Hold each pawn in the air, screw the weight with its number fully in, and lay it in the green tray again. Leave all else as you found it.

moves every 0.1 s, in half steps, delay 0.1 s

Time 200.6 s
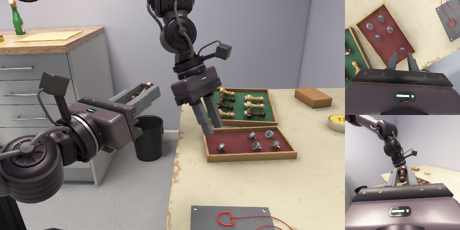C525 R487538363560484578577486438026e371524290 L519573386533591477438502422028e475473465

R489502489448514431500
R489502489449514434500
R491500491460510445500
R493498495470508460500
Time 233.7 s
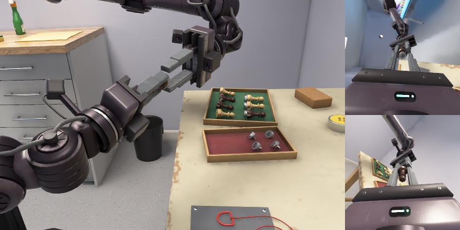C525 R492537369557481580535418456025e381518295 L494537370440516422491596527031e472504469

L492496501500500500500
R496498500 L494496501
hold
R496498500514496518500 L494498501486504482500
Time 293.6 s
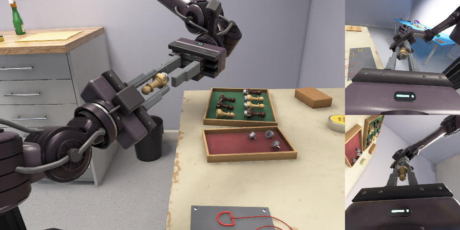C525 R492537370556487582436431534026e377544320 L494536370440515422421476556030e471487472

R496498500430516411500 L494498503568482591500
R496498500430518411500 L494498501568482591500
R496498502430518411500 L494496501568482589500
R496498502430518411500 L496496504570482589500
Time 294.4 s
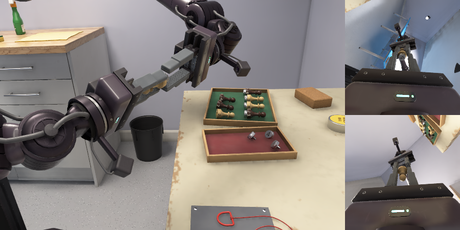C525 R492537370565491576463583542026e370540304 L494537371440515422526411463030e471488473

R496498502430518409500 L494496501570482591500
R496498500430518409500 L494496501568482591500
R498498500432518411500 L494498501568482589500
R498498500432518411500 L496498504568484589500
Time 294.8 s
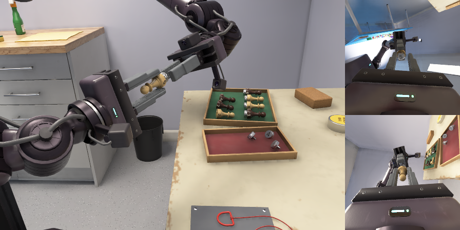C525 R492537370566485573531595491026e370536299 L494536371440515421575476438030e471488473

R498498500432518411500 L496496502568484591500
R498498500432518411500 L494498501570482591500
R496498502430516409500 L494498503570482589500
R496498500430518411500 L494496503568482589500
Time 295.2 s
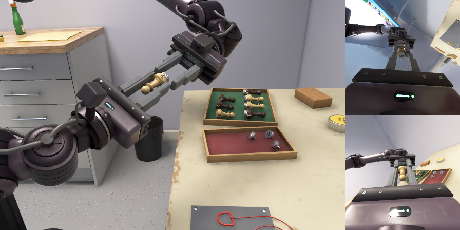C525 R492537370564479574575538446026e373531297 L494537371440515422569559458030e471488473

R498498500432518411500 L494496501568482591500
R498498502432516411500 L494498501570482591500
R498498500430518411500 L496496502570484591500
R496496500440516425500 L496496502558486575482
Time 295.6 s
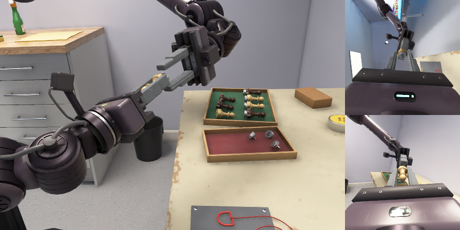C525 R492537370559478578564454438026e378524296 L494536371440516422514599509030e470488473

R496496500468508460500 L494498501530492540500
hold
R496498502500500498500
L496496502500500500500
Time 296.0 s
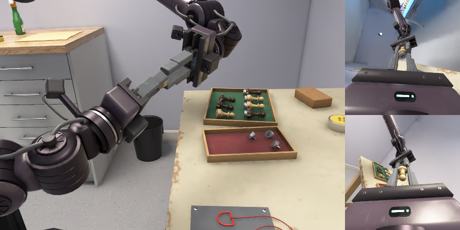C525 R492537369557478579545428448026e381520295 L494536371440515422487595528019e471488473

hold
R498500502510496515500 L496496502490502485500
R496500502539490549500 L494498499462510449500
R496500502561484578500 L492498499439516422500
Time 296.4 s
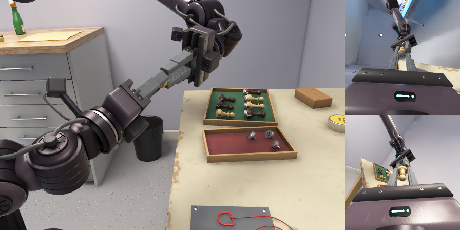C525 R492537370558478579552436444026e381520296 L494536371440516422497598522019e471488473

R496498500568482589500 L494496499432516411500
R496496502570482589500 L494496499430516409500
R496498502570482589500 L494498499430518409500
R496498502568482589500 L494498499432516409500
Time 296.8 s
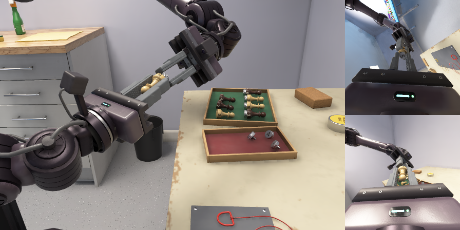C525 R492537369563478575578516440026e375528296 L493536371439515422558576470019e471488473

R496498502568482589500 L496498500432516409500
R496496504570482589500 L496498500432516409500
R496496504570482589500 L496498500430516409500
R496496504570482589500 L498498500430516409500
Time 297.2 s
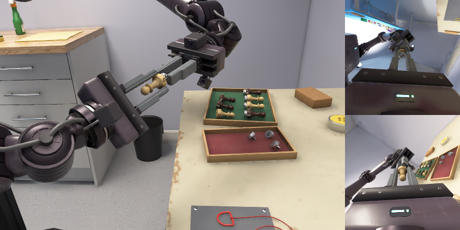C525 R492537369566483573547586477026e371534298 L493536371439515422579500438019e471488473

R496496504570482589500 L498500498432514409500
R496496504570482589500 L498500498432514409500
R495496505570482587500 L498498500430514407500
R495496507570480587500 L498498502430516407500
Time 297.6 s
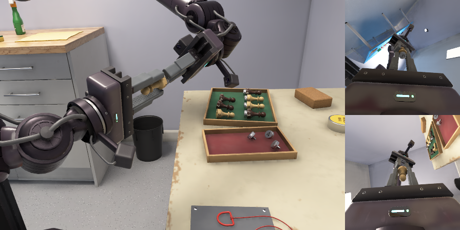C525 R492537369566490574481593531026e369539302 L493536370439514422543424452019e471488472

R493496505570480589500 L498498500432516409500
R493498505570480589500 L496498500432516409500
R493498505570480589500 L496498502432516408500
R495496507570480589500 L496496502430516407500
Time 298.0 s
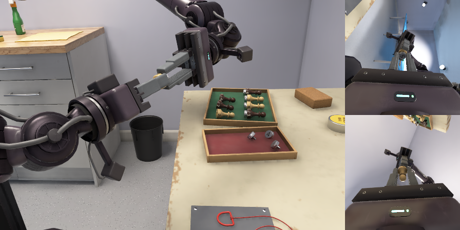C525 R492537369562492578428533561026e371542308 L493537370439515422476403501019e471488472

R495498505570480589500 L498496502430516409500
R495498505570480587500 L496496502432516409500e500510500
R495498505570480587500 L496496500432516409500
R495498505570480589500 L496494500421520398500
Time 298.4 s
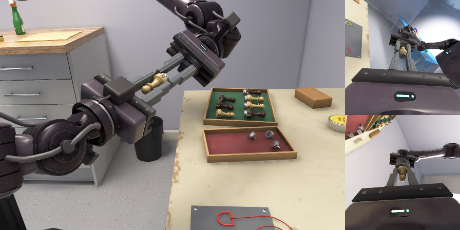C525 R492537369558489581426450546026e375544316 L493537370440515422428448545019e471487473

R495500505570480589500 L494496501427520405500
R496500504560482575500 L494496501440514425500
R496500504532490540500 L494496501468508460500
hold
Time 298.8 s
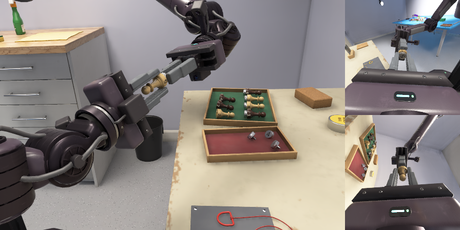C525 R492537369555484582468405503026e379544323 L493537370440515421426526562019e471488473

hold
L496496500500500500512
hold
hold
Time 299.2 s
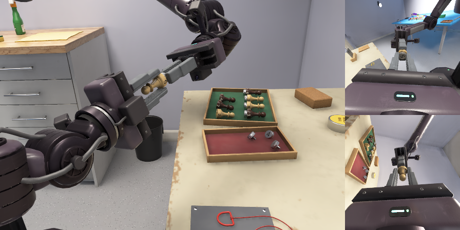C525 R492537369555484582470405502026e379544323 L493537370440516422427528562019e471488473

hold
R498496500496500498500 L494496501502498504500
R498496500475506469500 L494496503525494531500
R496498500448514431500 L496498504553486567500
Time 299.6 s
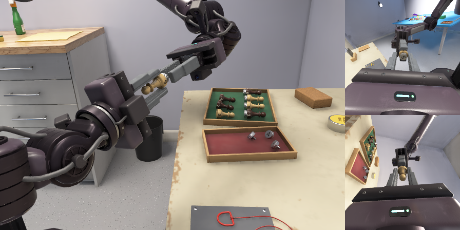C525 R492537370555485582466406505026e379544323 L493536370440515422425523562031e471488473

R496498500434516414500 L496496502564482586500
R496498500430516411500 L494496501568482591500
R496498500430518411500 L496498502570482591500
R496498500430518411500 L496498504570482591500
